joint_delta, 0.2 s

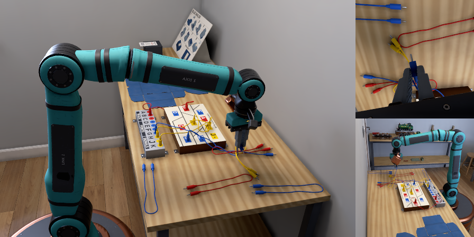R joints 20 2 101 2 78 -105, 639 -198 933, 1 4 -100, -100 10 -1, 11. Camera 20 -981 1604, 37 78 -51, 90 -43 1

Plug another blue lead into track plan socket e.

R508467525607500666489
